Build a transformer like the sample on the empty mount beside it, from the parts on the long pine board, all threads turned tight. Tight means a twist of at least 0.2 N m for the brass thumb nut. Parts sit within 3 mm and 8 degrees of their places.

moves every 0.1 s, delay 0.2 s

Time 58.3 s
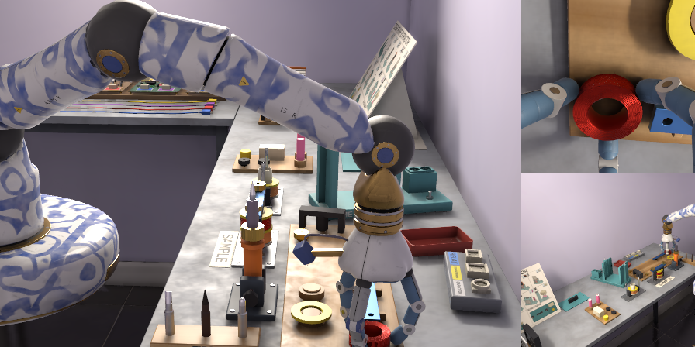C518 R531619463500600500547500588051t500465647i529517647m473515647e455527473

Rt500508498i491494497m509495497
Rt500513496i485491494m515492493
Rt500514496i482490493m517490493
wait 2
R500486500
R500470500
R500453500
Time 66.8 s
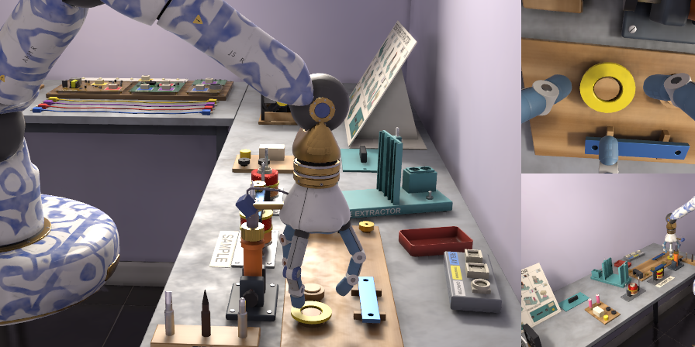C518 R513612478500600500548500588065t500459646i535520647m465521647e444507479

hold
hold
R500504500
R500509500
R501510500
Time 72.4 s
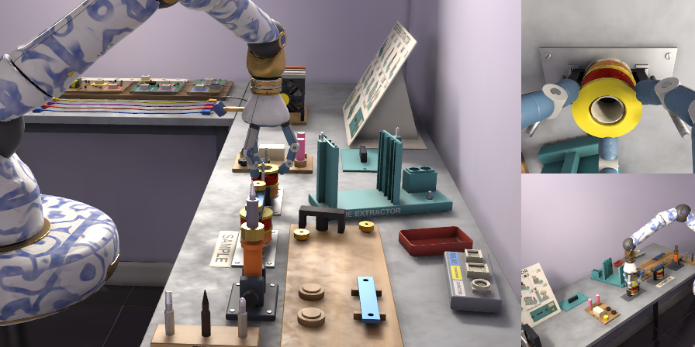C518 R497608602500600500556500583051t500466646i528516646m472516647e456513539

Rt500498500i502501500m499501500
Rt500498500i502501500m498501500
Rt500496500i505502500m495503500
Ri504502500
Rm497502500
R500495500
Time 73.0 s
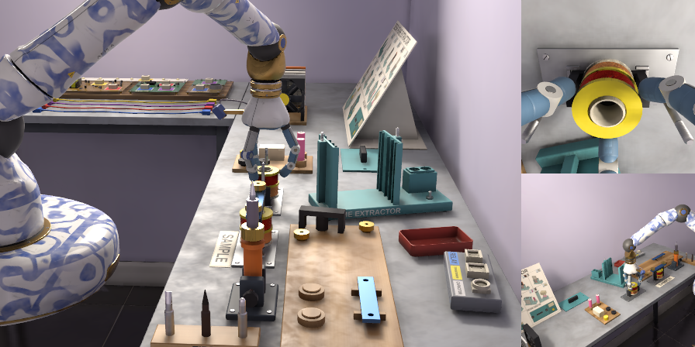C518 R497608602500600500556500583061t500461646i533519647m467520647e457513539

R500484500
R500471500
R501457499
R504450493500500499500t500504500i496498500m504497500
R509450483502498498500
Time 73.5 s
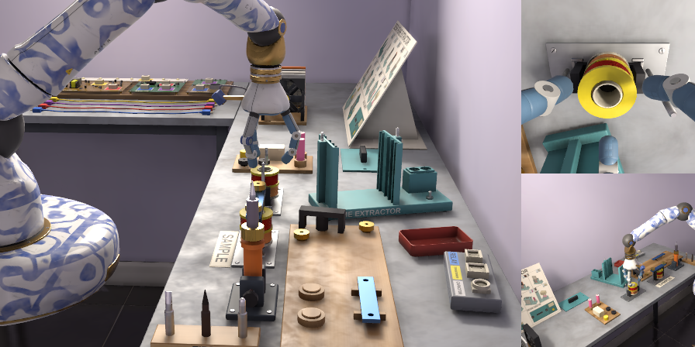C518 R498596602500600500556500583064t500460646i534519647m466520647e453508538

R516456473503495495500t500504500i496498500m505497500
R523466462504490491500i499500500m501500500
R526478457504487490500t500504500i495497499m505497499e487484464
R529488453500485495500t500500501i499500500m501499500e499496469
R530499453496485502500t500502500i497498499m503498499
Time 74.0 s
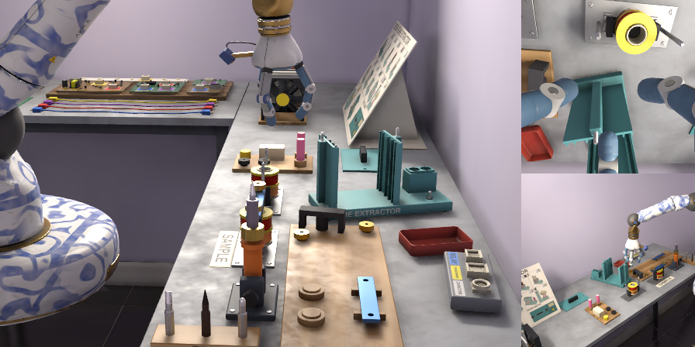C518 R508575585512599507543488590053t500465646i530517646m470517647e445497523

R530512456494487509500t500501500i500500501m499500500
R526526461494490510500
R519542472496494506500
R510550485
R503552494499500500500
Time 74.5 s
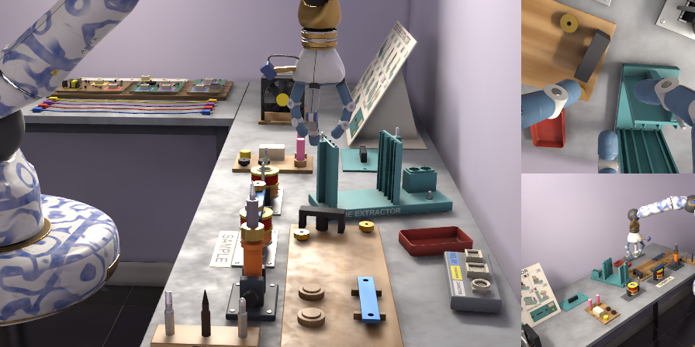C518 R522585563500600501523499597050t500467647i528517647m471516646e456508516

R500546499
R499536500
R499523501
R500509500
hold
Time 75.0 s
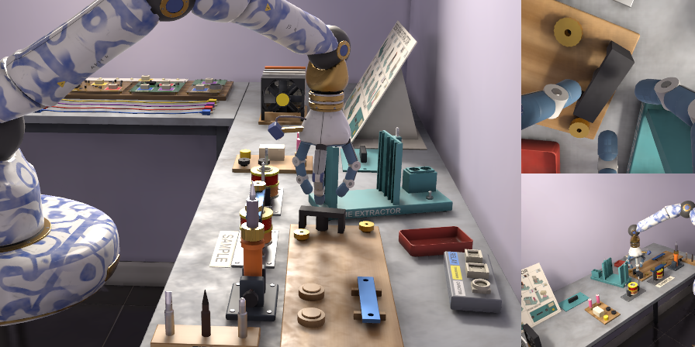C518 R523607562500600500523500597050t500467647i528517647m471516646e462515516

hold
hold
hold
R501504500
R502509500500501500500
R501511500
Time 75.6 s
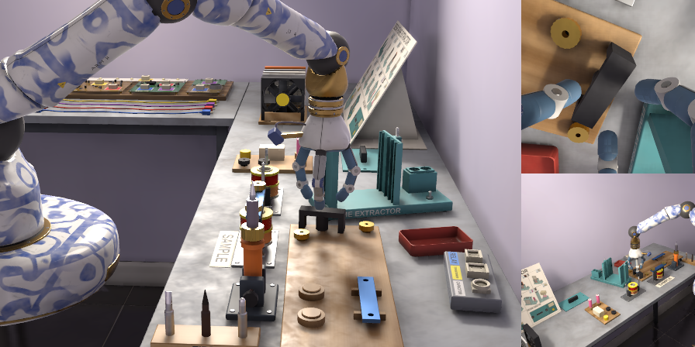C518 R523608562500600500523500597050t500467647i528517647m471516646e462515516

R500510500t500503500i497498499m502499500
R499507500t500505500i495497499m504498500
R500505500i495497500
Rt500505500i496498500m504498500
Rt500505500i496498500m504498500
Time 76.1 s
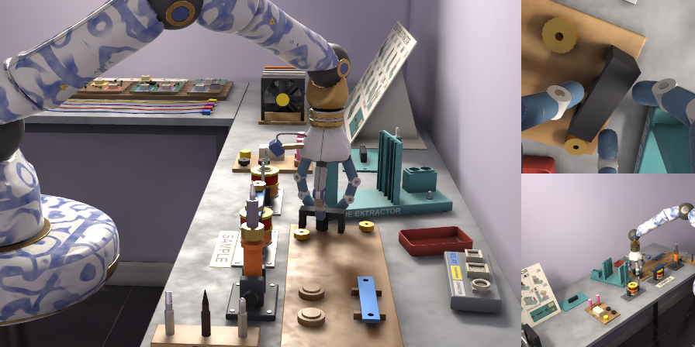C518 R523613562500600500524500597042t500471646i525514646m474515646e464518516

Rt500505500i496497500m504498500
Rt500499500i496497500m504498500
Rt500499500i496497500m504498500
Ri501500500m504498500
Rm504498500
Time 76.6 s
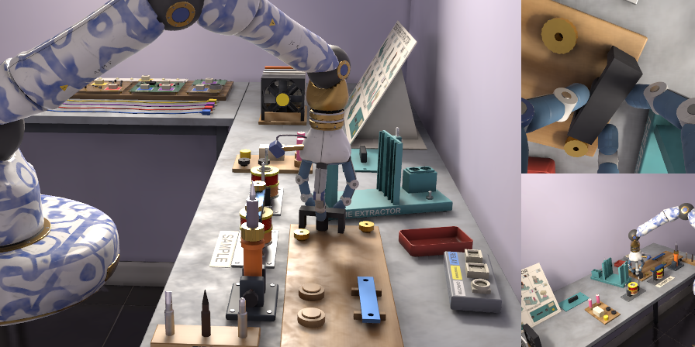C518 R523613562500600500524500597034t500473647i520512647m479512646e464518516

Rm504497500
Rm504497500
Rm504497500
Rt500504498i496498498m503498498
Rt500508497i491495496m506496496
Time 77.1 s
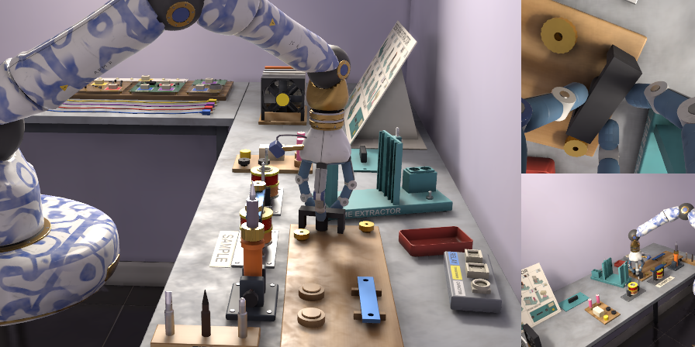C518 R523613562500600500524500597032t500473647i522512647m483510647e464518516

Rt500511496i488493495m509493494
Ri491494497
Ri495495498
Ri498495499m505493497
Ri499495499
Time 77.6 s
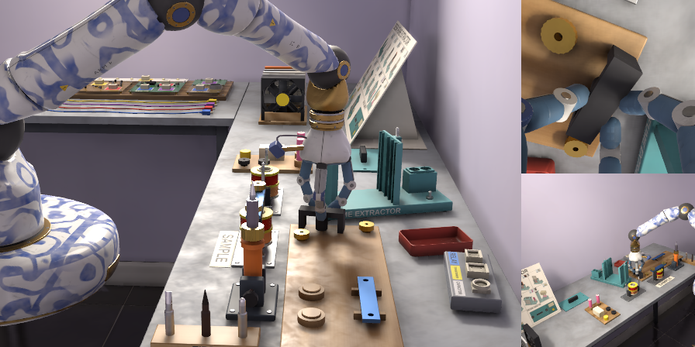C518 R523613562500600500524500597023t500474646i514510645m487510645e464518516

R500497500m504492497
R500487500
R499474500i499494498m503492497
R497459504e490485498
R494448509500502499500t500509497i494496497m506494497e486481500
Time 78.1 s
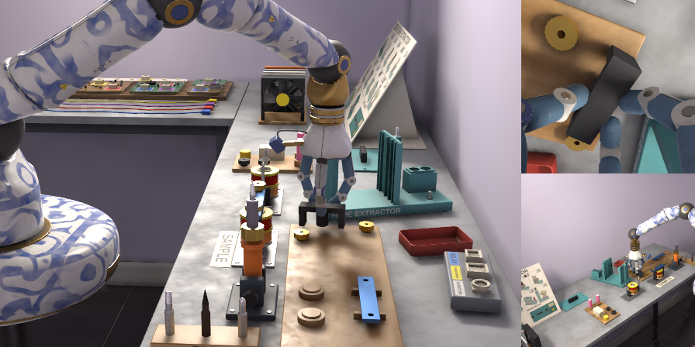C518 R523608562500600500524500597024t500474646i515510645m488509645e462515516

R490447516502512497500
R486451522504523494500
R483457527506534493500i497496498
R481463529507542494500
R480468531507545499500
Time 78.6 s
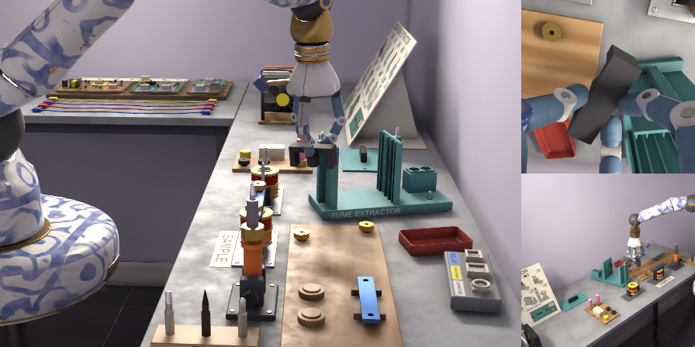C518 R517581572509599505554491584022t500474647i512510644m489510645e450501519

R480470534506546503500
R481474535502545507500
R479478537499543510500t500510496i499495498m504493496
R479491537497534509500
R481505533497522506500
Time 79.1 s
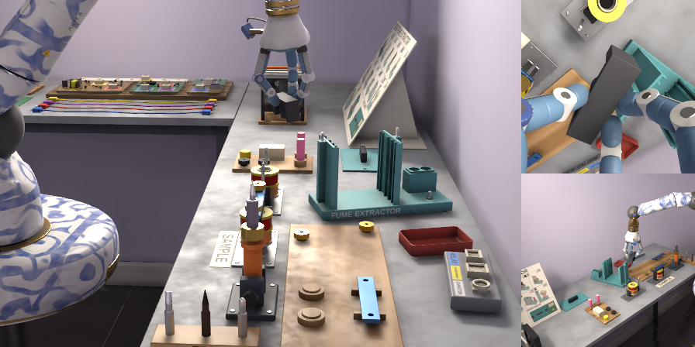C518 R506566591506600503599494514022t500474647i513510644m489510645e443498533

R487526523498511503500
R492545512m502493498
R497553504e511510501
R499551500
R500540499i499495499m503492497
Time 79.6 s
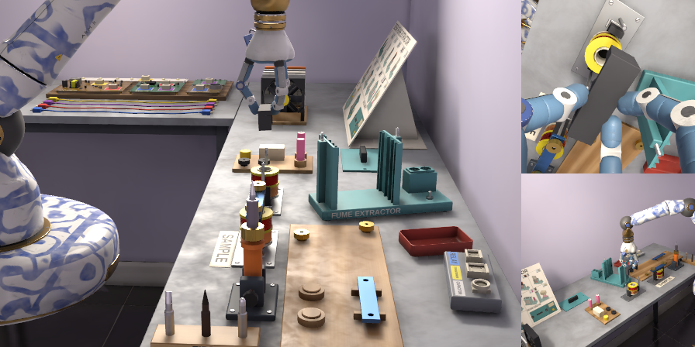C518 R499583602500600499600500493022t500474647i513509644m489510644e447504541

R500526500
R499512499
R499503499
hold
hold
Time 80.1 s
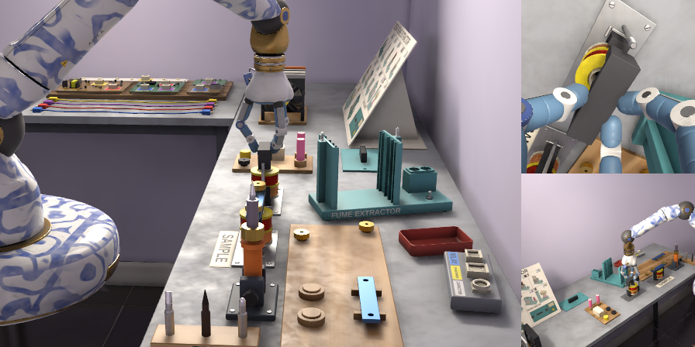C518 R499596601500600499600500493022t500474647i513509644m489509644e450507542

R501502499504502502500
R501505498507503503500m502491497
R501505497505502502500
R500504499
R500504500
